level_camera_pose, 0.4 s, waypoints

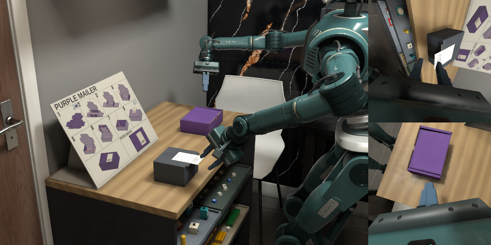R 90 583 1856, -5 85 -53, -99 -9 -6, 0. L 71 618 1220, -48 75 46, -55 -66 51, 34. Base. Camera 1489, 0 37 93, 100 1 0
R522646714495585447401491494000 L518654555452575546445434551034 B500500500

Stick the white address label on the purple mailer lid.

L510657563452575545445434551034
